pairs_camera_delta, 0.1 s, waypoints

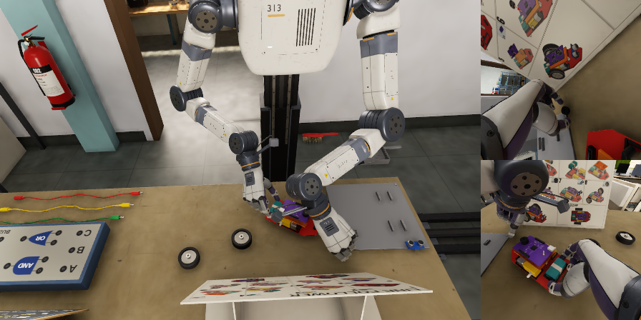R 103 146 912, 57 69 45, -28 67 -69, 34, tips 20 14 124, 17 82 125, 6 44 73, -10 40 65, -22 40 58. L 274 243 809, 50 50 71, -29 -67 68, 19, tips 15 -23 124, 15 -71 126, 6 -43 74, -10 -40 66, -22 -39 59. Base. Camera 771, -7 -71 -70

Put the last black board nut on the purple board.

R: position x=+0 y=+5 z=+8 rotation rx=+1.1 ry=-0.7 rz=+1.1 grip=-2 thumb thumb_x=-5 thumb_y=+1 thumb_z=+0 index index_x=-1 index_y=-3 index_z=+0 middle middle_x=+0 middle_y=+0 middle_z=-1 ring ring_x=+0 ring_y=+0 ring_z=+0 little little_x=+0 little_y=+0 little_z=+0 | L: position x=+1 y=+3 z=+2 rotation rx=+0.7 ry=-0.4 rz=-0.1 grip=-1 thumb thumb_x=+0 thumb_y=-1 thumb_z=+0 index index_x=+0 index_y=+1 index_z=-1 middle middle_x=+0 middle_y=+0 middle_z=+0 ring ring_x=+0 ring_y=+0 ring_z=+0 little little_x=+0 little_y=-1 little_z=-1 | base forward=+0 left=+1 turn_left=+0.0
